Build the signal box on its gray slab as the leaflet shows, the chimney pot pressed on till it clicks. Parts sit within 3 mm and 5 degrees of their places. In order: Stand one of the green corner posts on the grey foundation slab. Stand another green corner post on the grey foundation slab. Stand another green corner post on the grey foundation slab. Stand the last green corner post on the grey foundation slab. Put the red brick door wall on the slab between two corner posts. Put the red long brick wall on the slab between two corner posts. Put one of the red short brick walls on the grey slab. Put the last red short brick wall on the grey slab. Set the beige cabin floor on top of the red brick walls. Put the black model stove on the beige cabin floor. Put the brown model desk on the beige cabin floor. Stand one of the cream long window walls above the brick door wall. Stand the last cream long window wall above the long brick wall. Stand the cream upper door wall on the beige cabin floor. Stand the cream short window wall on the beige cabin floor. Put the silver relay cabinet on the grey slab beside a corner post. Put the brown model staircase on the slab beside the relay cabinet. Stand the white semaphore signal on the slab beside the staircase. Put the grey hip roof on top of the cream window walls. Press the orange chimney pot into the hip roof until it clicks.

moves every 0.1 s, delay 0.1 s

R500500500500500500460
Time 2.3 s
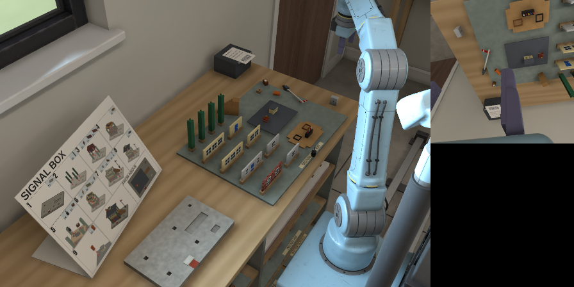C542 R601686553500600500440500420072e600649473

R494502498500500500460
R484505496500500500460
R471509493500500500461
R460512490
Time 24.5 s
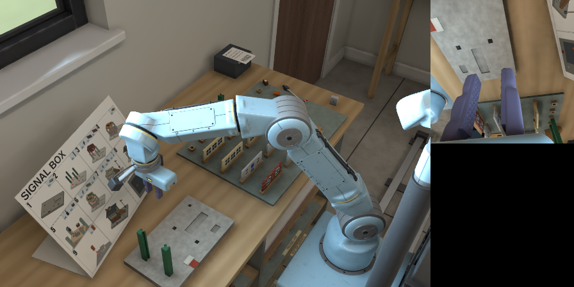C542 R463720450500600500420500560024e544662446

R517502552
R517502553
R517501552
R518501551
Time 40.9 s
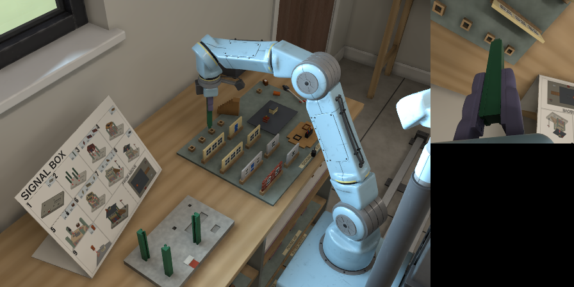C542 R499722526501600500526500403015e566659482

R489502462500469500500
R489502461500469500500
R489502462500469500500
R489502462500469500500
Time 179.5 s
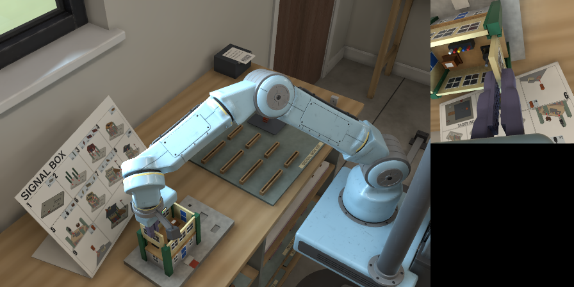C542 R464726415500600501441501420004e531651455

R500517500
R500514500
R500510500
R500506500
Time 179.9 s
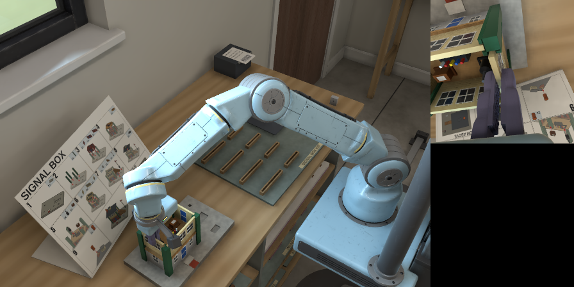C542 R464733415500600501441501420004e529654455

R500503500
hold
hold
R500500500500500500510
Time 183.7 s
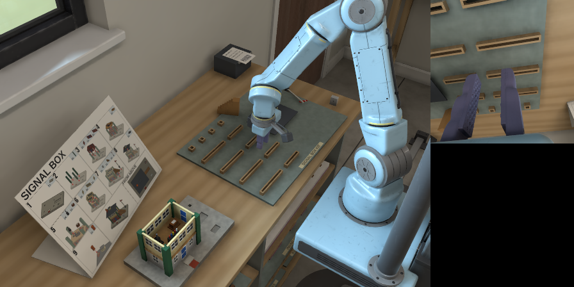C542 R542734503500600500443500418024e591618495

R535506541
R535507541501500500500
R534507541
R535506542
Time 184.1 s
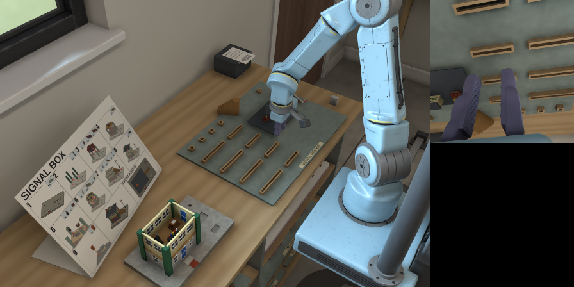C542 R557737520501600500443500418024e599619501

R535506542500499500500
R535507541e523508521
R536507541e524509521
R536506542e523510520
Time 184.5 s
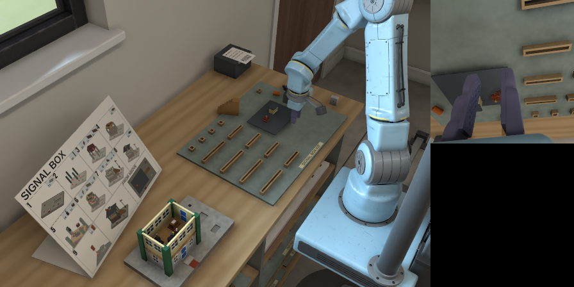C542 R573740538500600499444500417024e610623510

R535506541e522511519
R535507541e522512519
R535507541e522513519
R535507541e523515519
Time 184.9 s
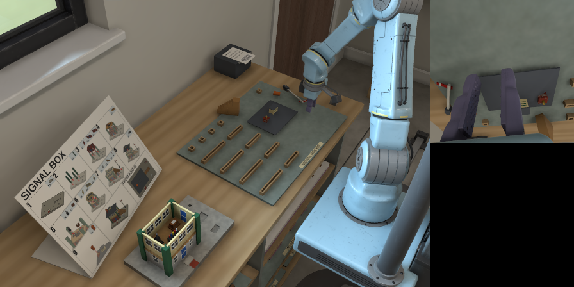C542 R586742554500600499444499417024e617626516

R534506540501499499500e522516518
R535506541
R534506541
R534507540500500500500
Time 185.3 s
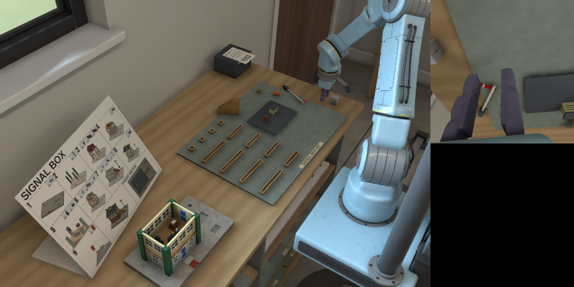C542 R604745574501600500445500416024e630636526

R532508536
R522511525
R511513514
R504509506
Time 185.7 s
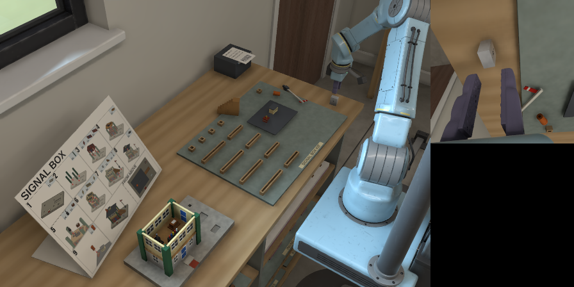C542 R615749586501600499445500416024e635642531

R501504501
hold
hold
hold
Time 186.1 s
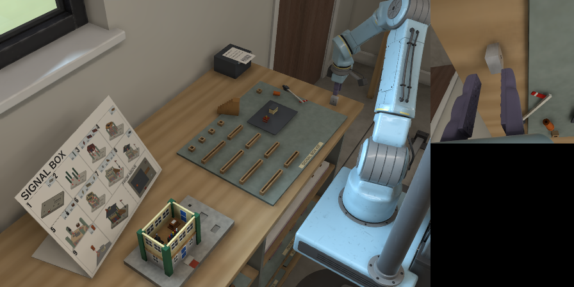C542 R616751588501600500445500416024e635644533

R499505500500499500500
R499511501
R499516501500499500500
R500518500
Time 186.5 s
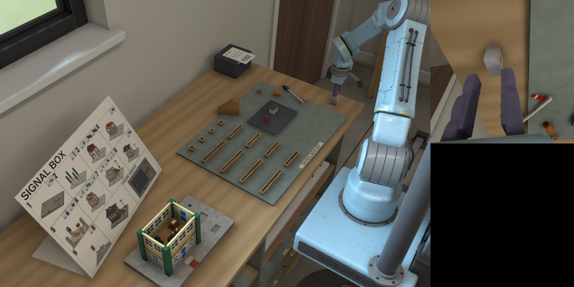C542 R616754588501600500446500416024e635645534

R500517500500499500500
R500514500
R500507501
R501501502
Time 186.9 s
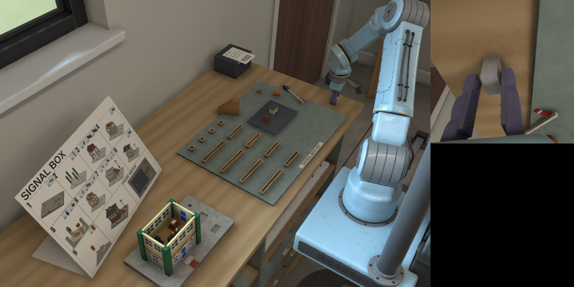C542 R616761588501600499447500415024e635649538

hold
hold
R500500500500500500484
hold
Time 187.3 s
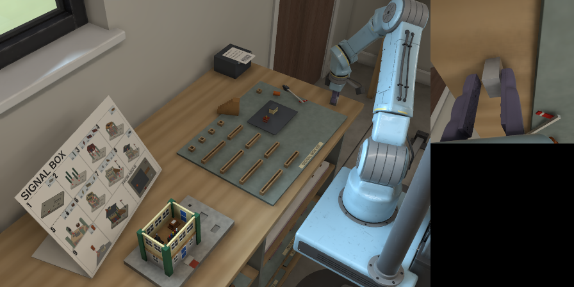C542 R616761588501600500447500415024e635650538

hold
hold
hold
hold
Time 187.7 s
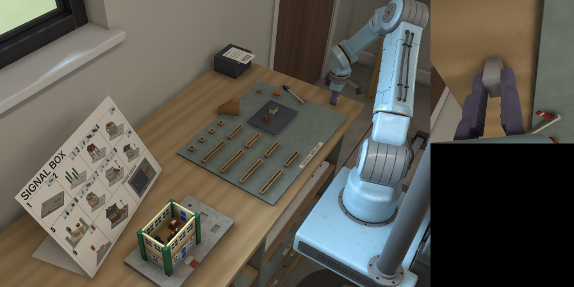C542 R616761588501600500447500415015e635650538

hold
hold
R500491499
R498480497500499500500
R491472487500496500500
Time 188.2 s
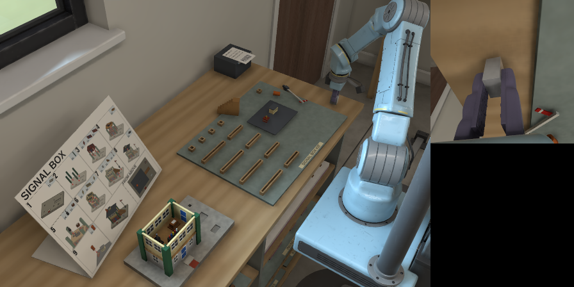C542 R616757588501600500448500415015e635647536

R482472476500493500500e496475478
R474481467500490500500
R471493461500489500500
R468499459500488500500
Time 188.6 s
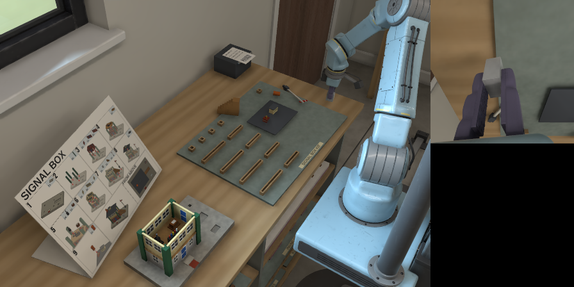C542 R605749575501600500459501409015e631637527

R468500458500488500500
R468501458499487500500
R469501459499488500500
R469501458500488501500
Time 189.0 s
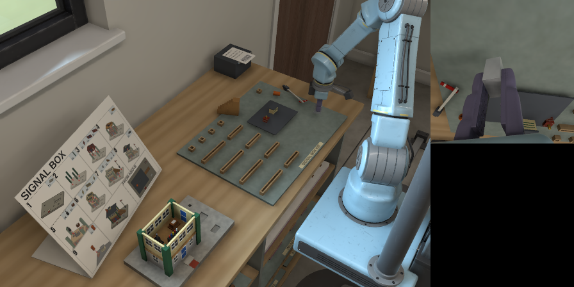C542 R591749556501600500477501403015e621631522

R468501457500488501500
R468500458500487500500e477492490
R468500459500487500500
R468501458499488500500
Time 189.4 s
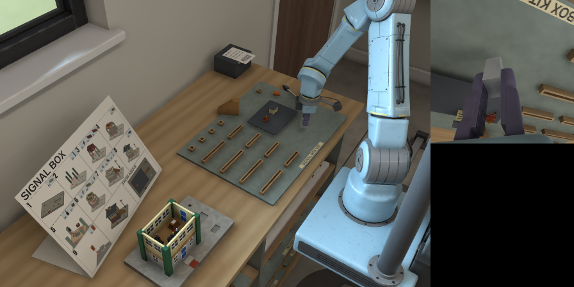C542 R577749538501600501497501400015e610627517

R468501458499488500500
R468501458500488500500
R469501458500488500500
R468501457500487500500
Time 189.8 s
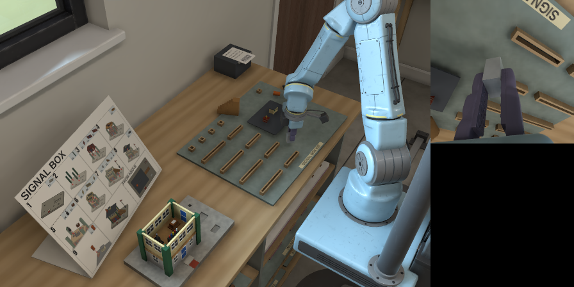C542 R565750522501600501513501401015e600625513

R469501458500488500500
R469501458499488500500e473502488
R468501457499488500500e473503489
R468501458500488500500e472504487
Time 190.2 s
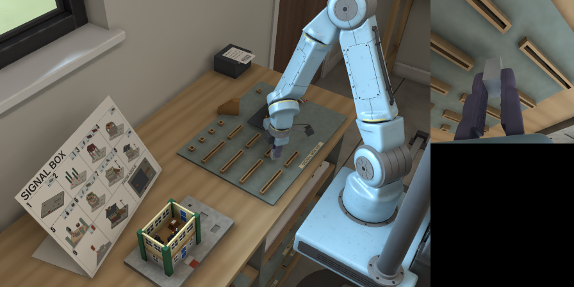C542 R551750504501600501531500405015e586625506

R468501457500488500500e471504486
R469501457500487500500
R469501458499487500500
R469501458499488500500
